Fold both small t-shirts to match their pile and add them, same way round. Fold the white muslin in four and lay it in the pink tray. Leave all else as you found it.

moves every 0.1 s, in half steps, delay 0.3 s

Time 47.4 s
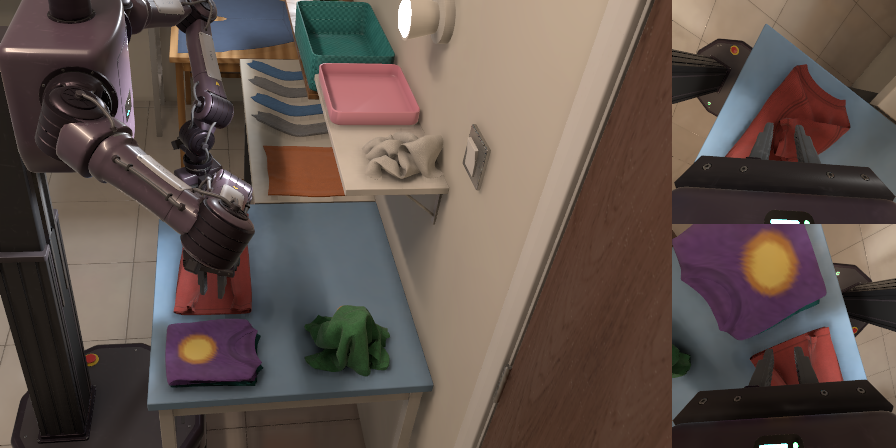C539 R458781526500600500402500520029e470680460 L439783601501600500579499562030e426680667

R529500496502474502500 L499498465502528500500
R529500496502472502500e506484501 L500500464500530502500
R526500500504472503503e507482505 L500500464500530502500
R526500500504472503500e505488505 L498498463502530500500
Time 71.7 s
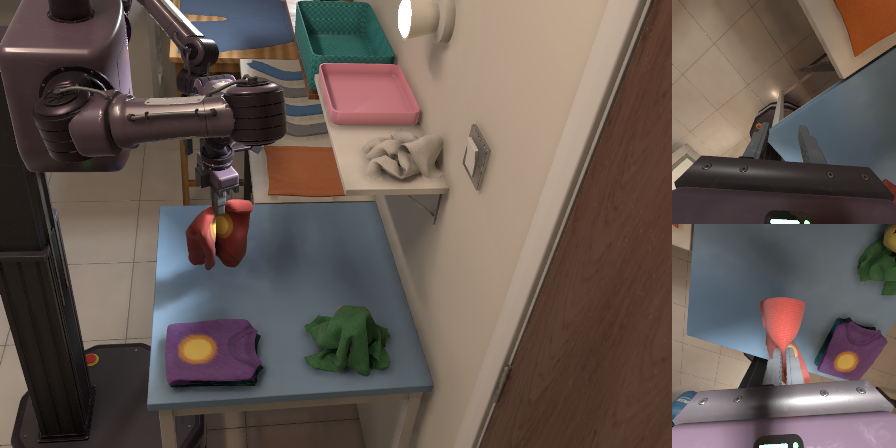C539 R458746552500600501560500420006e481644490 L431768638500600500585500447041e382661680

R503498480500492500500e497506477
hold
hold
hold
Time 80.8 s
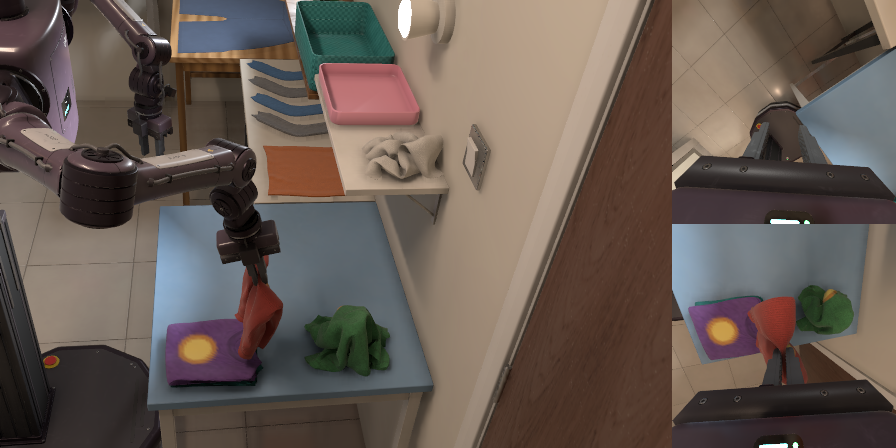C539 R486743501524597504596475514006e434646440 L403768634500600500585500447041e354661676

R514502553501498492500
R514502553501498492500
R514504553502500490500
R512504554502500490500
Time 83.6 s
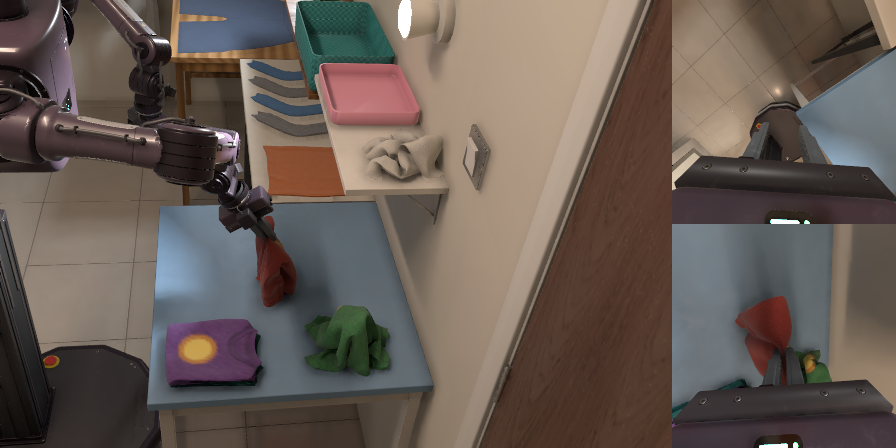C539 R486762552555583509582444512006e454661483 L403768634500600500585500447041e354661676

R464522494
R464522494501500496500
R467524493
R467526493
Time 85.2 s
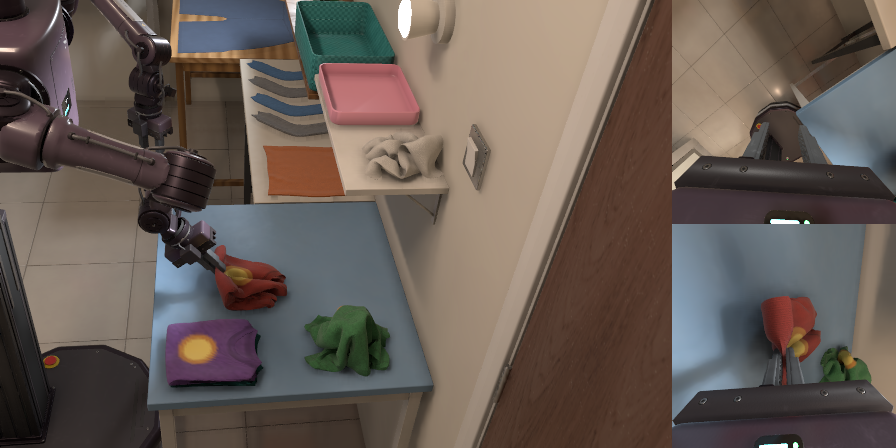C539 R458785547562578509577437511006e451680491 L403768634500600500585500447041e354661676

R471528493
R473526494
R479520495
R482514497
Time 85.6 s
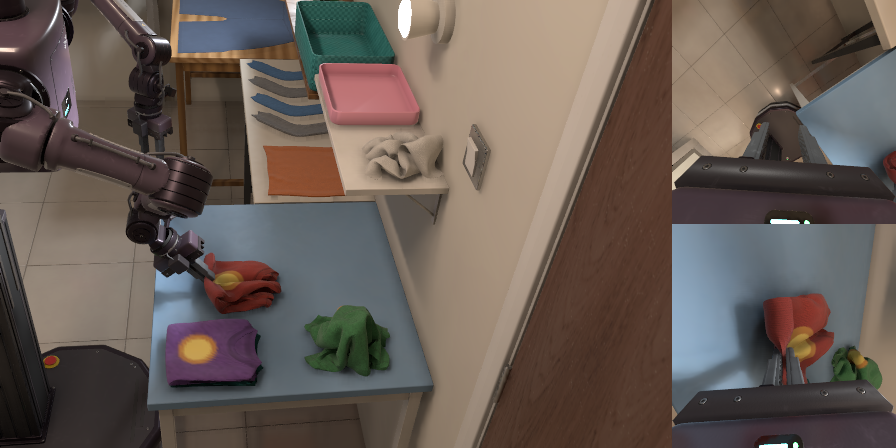C539 R452792547563577509576436511006e449686494 L403768634500600500585500447041e354661676

R490506496
hold
hold
hold
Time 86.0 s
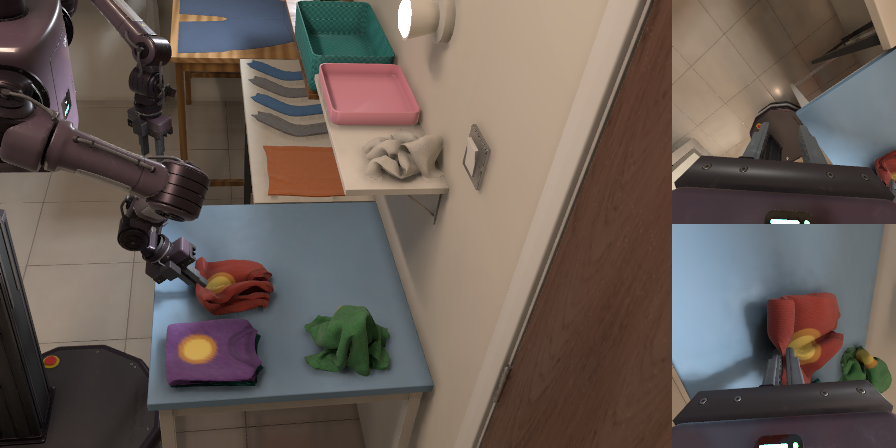C539 R448796546563577509576436511006e448689496 L403768634500600500585500447041e354661676

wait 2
R498498500500500500513
R498496498500500500515
hold
R498498498500500502517
hold
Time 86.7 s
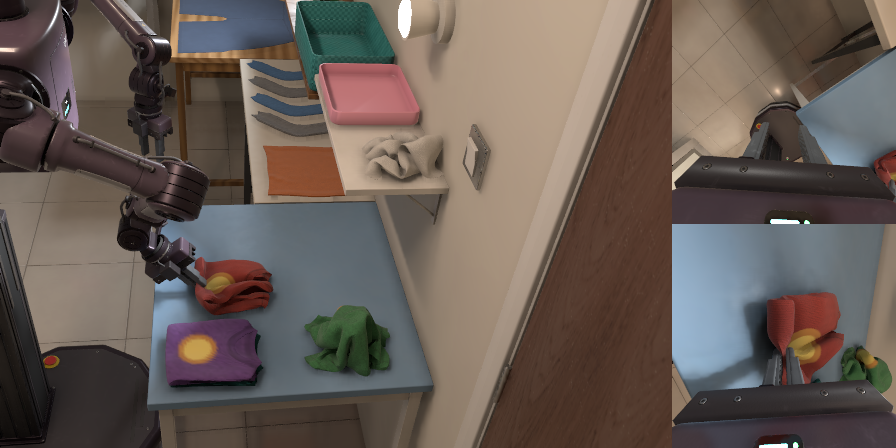C539 R448795546563577509576436511006e448689496 L403768634500600500585500447041e354661676

R496498499500500502511
hold
R494500497501500504500
R488500496501500508500
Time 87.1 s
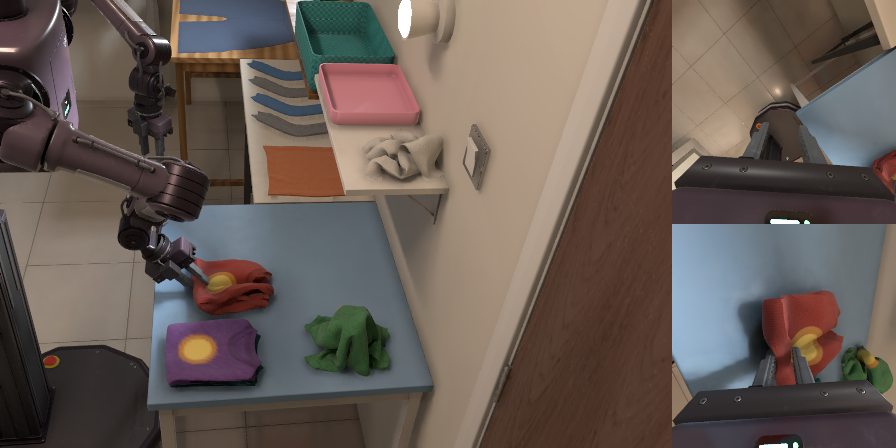C539 R448795546562578509577437511024e448688495 L403768634500600500585500447041e354661676

R483500495498500512500
R473500494497500518500
R464500494496500524500
R462498494496500528500
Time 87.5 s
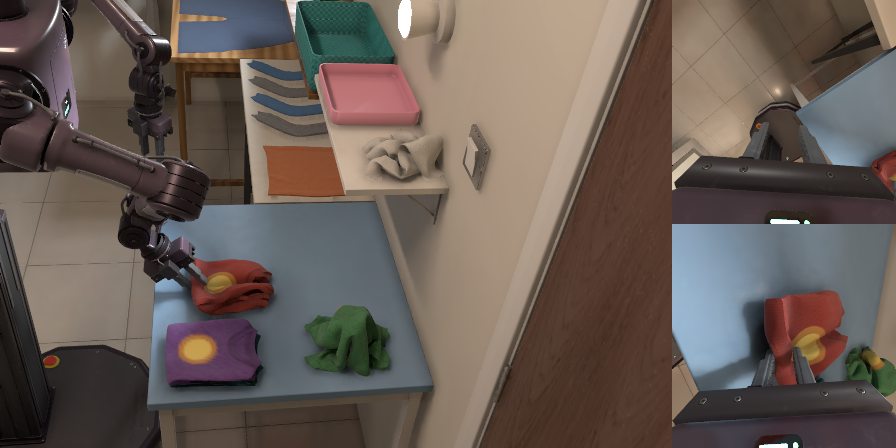C539 R446795546557581509581442512024e449688494 L403768634500600500585500447041e354661676

R465496492498504528500
R473492494500506526500
R481488495500510524500
R493486495501516520500
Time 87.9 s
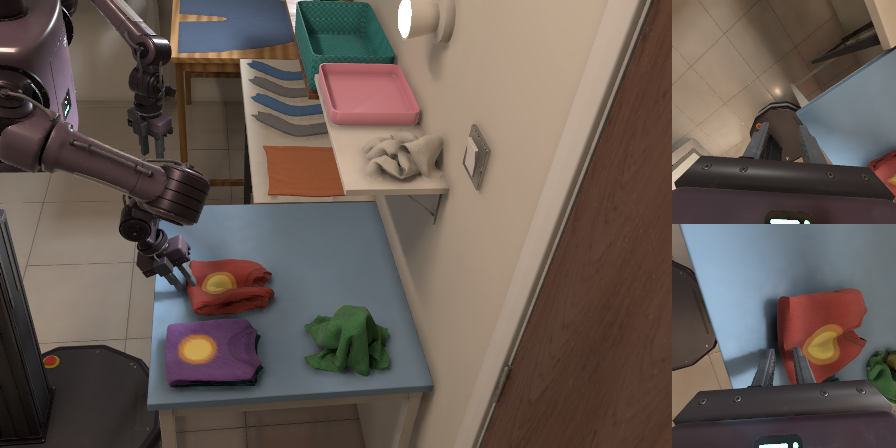C539 R438795545540591506591459512024e449687489 L403768634500600500585500447041e354661676

R499486494504522515500
R502482490504526511500
R504480486502528511497
R509476483502526511500
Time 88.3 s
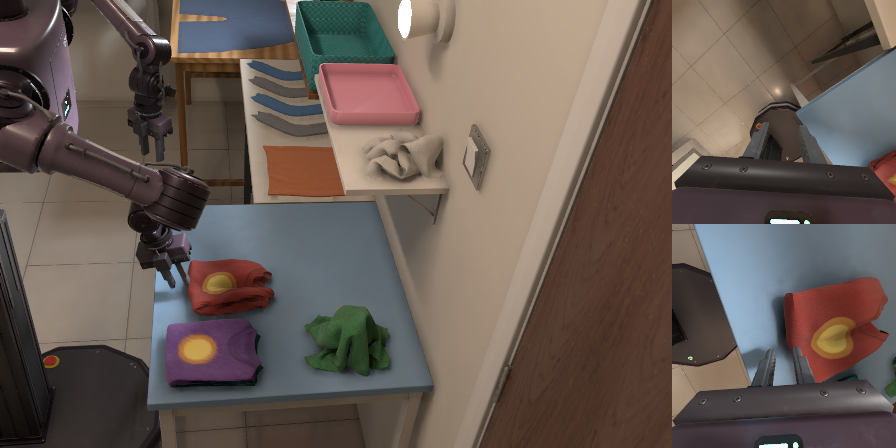C539 R437792544527596504596473500024e449685484 L403768634500600500585500447041e354661676

R512474478504526511500
R514472476504526511500
R515470472504526511500
R517468468504526511500
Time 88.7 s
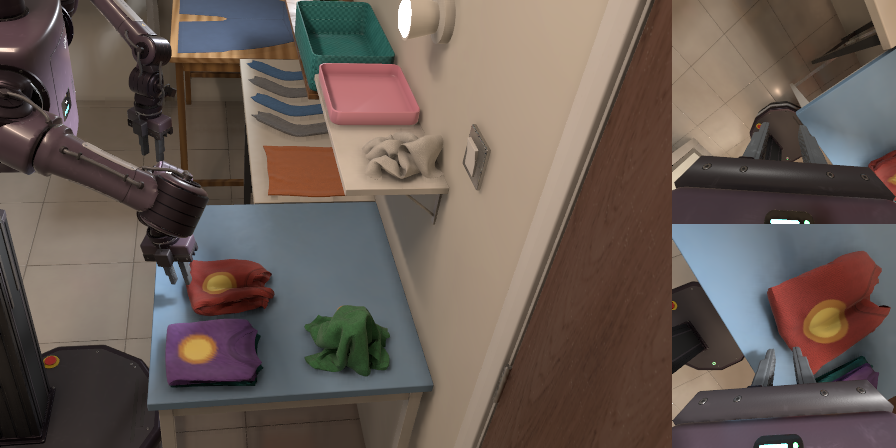C539 R438787541519598501596482480021e449683478 L403768634500600500585500447041e354661676

R519468467502524511500
R519474473503518509500
R511482480501514504500
R506490489500508502500
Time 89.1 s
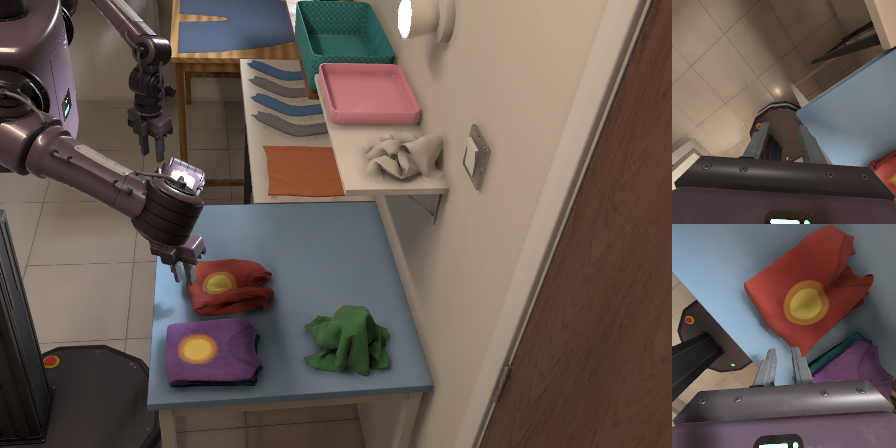C539 R442781534511599501592490461021e448679468 L403768634500600500585500447041e354661676

hold
R498498498
hold
R500500498500500500503
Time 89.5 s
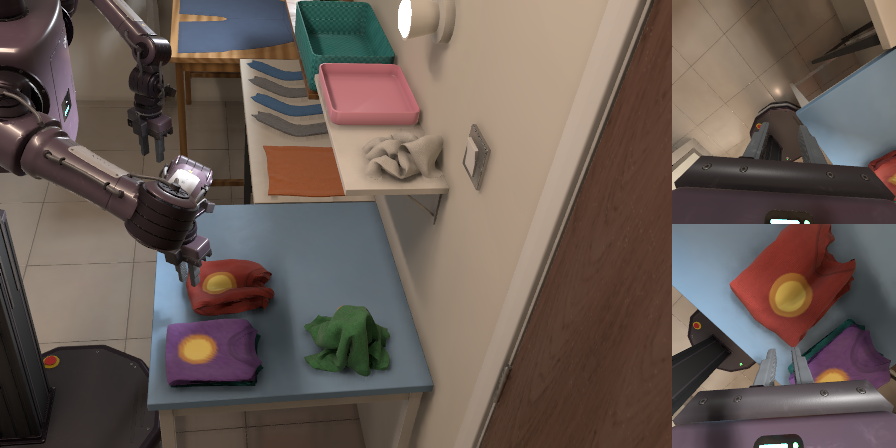C539 R444778532509600501589493455021e448677464 L403768634500600500585500447041e354661676

R508500503502506500500
R517500511502512502509
R525500518500518502500
R535500524500524502516
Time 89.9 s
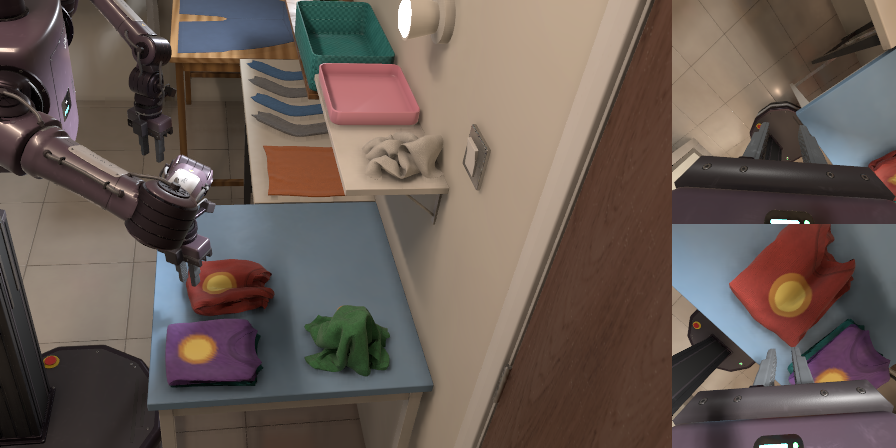C539 R445778532508600501588493454021e448677465 L403768634500600500585500447041e354661676

R537502524501528504500
R539504524501530504508
R537504524501530504500
R535506524501530504507
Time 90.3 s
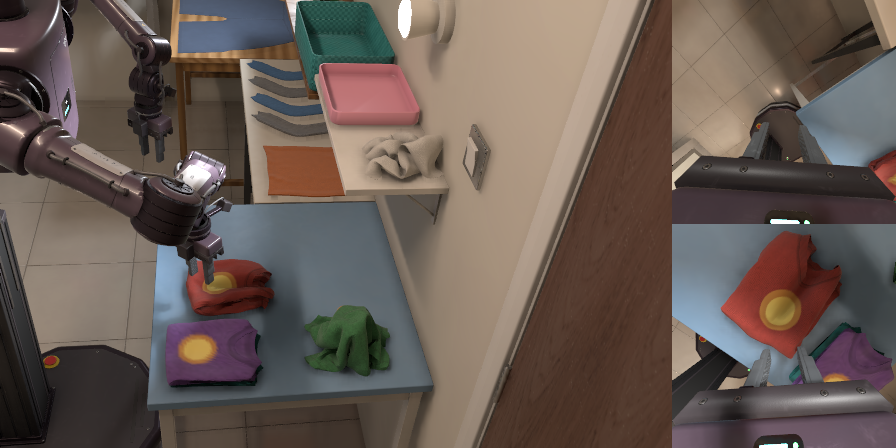C539 R452779537506600500579495439037e449678470 L403768634500600500585500447041e354661676

R535506520501530504500
R535506520502528502508
R533508519502528502500
R533508519501530504505
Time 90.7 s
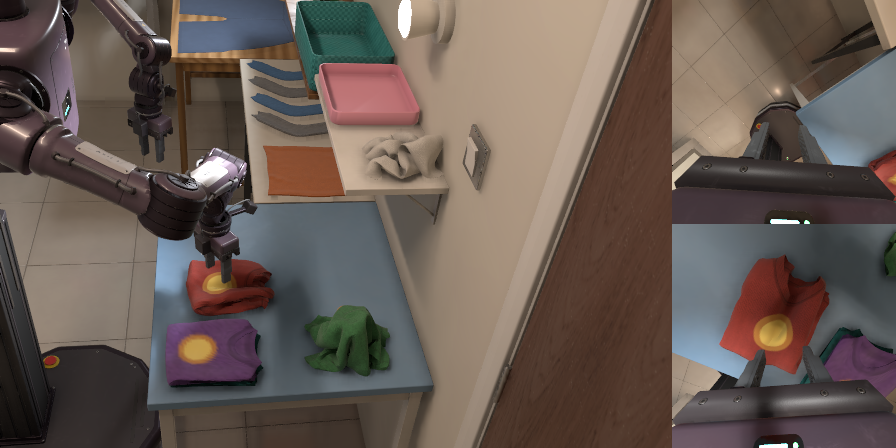C539 R461780543502600500563499422052e450681476 L403768634500600500585500447041e354661676

R533510519500530502500
R536512518500530500505
R536516518500530500500
R534520517500530498506
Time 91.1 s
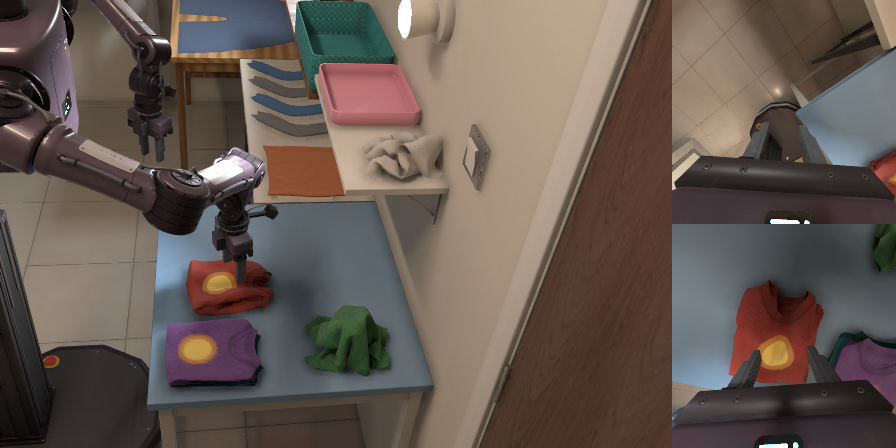C539 R469782547500600500544500410065e450683483 L403768634500600500585500447041e354661676

R524524514500528498500
R517528507500526498500
R508540503502518498500
R502548500
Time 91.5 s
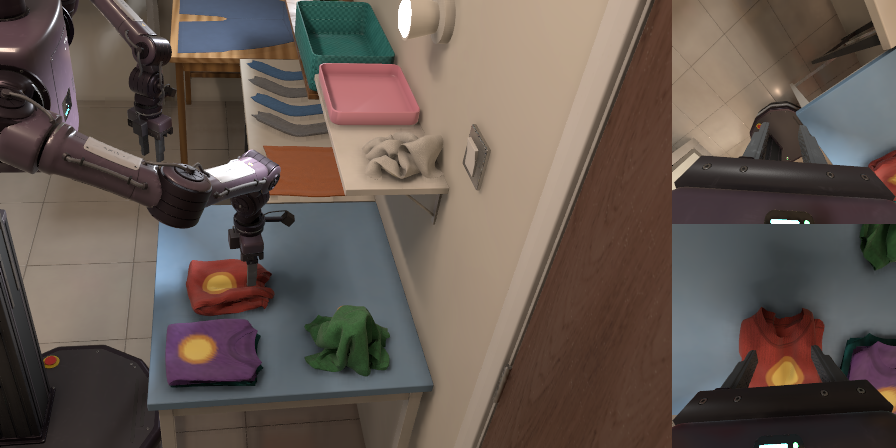C539 R476787551500600500522500403076e449686490 L403768634500600500585500447041e354661676

R498542498500500500500
R498528498
R498514498
hold
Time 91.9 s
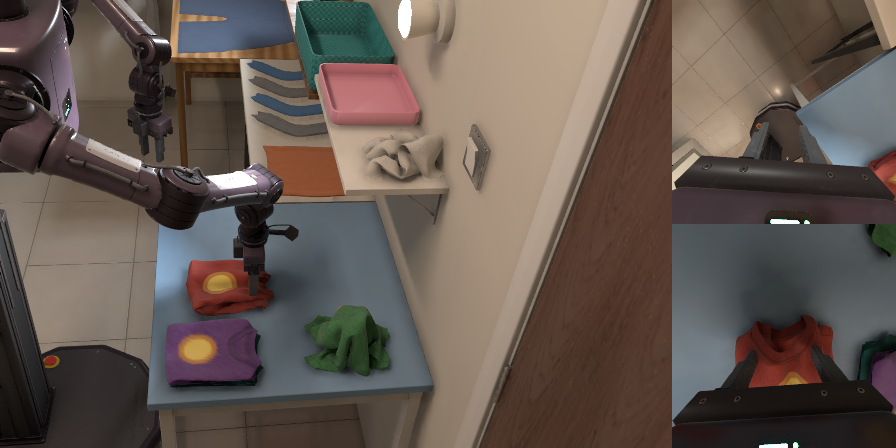C539 R477796552500600500515500401076e447691494 L403768634500600500585500447041e354661676

hold
R498502498500500500505
hold
hold
hold
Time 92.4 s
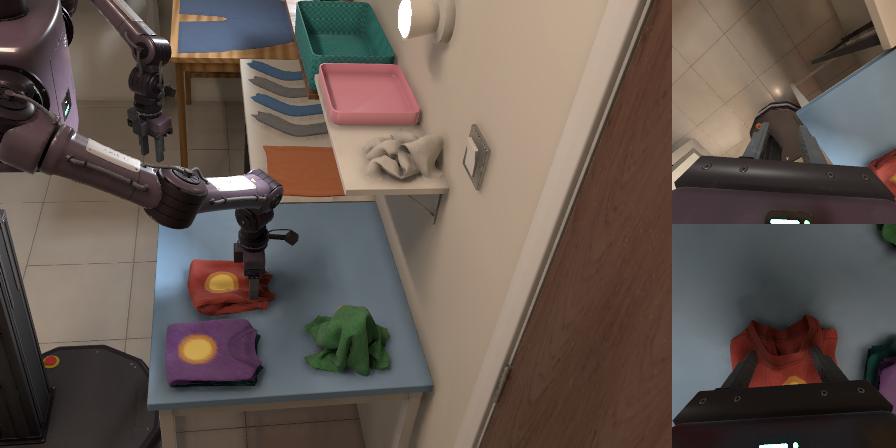C539 R477798552500600500515500401076e446692495 L403768634500600500585500447041e354661676

hold
hold
hold
hold
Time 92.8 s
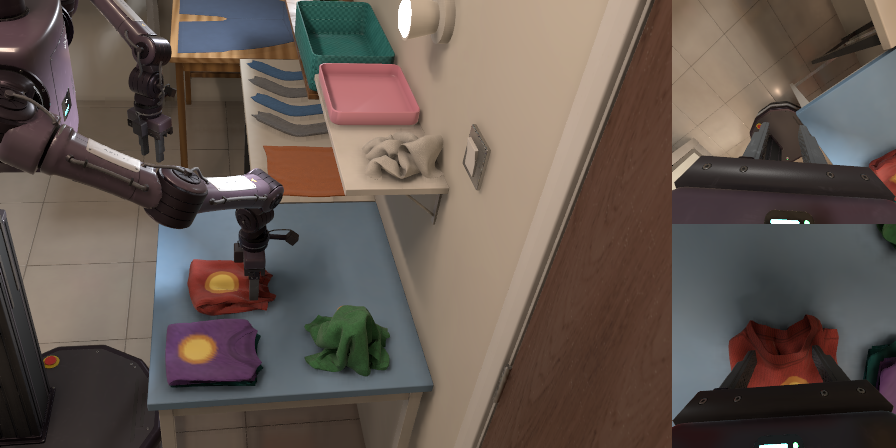C539 R477798552500600500515500401081e446692496 L403768634500600500585500447041e354661676

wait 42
R497500495500500500505
hold
R498502498
hold
hold
hold
R498500498500500498505
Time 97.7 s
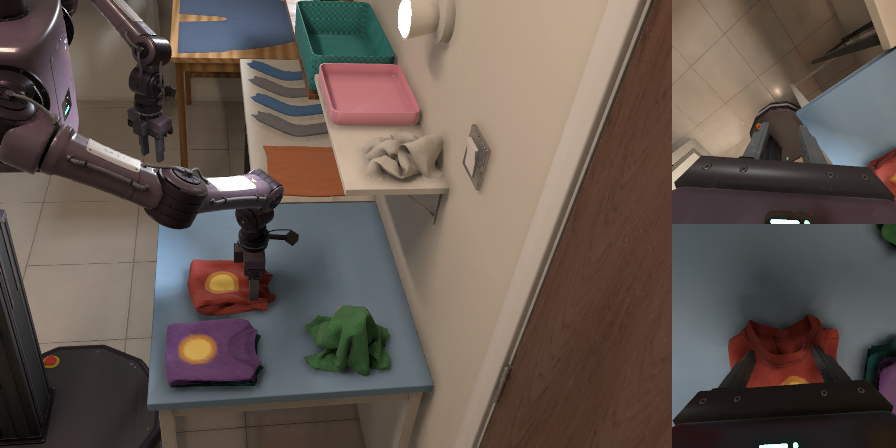C539 R477798552500600500515500401086e446692496 L403768634500600500585500447041e354661676

hold
R498502498500500500505
hold
R496500497500500500505
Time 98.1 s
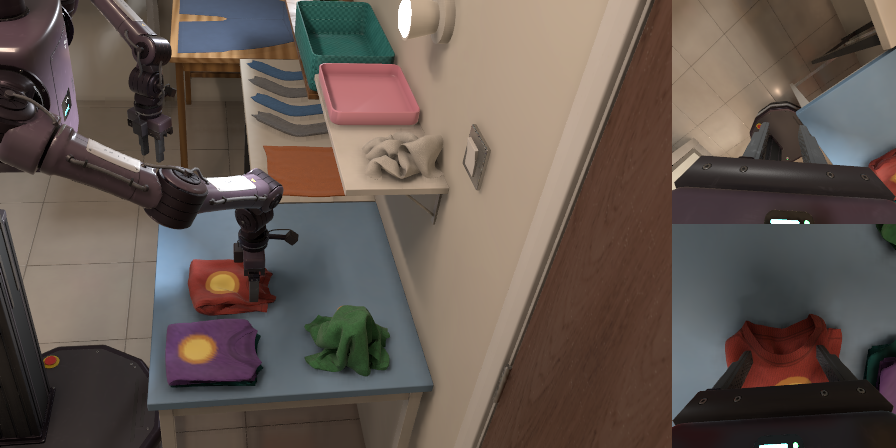C539 R477798552500600500515500401091e447692495 L403768634500600500585500447041e354661676

hold
hold
hold
hold
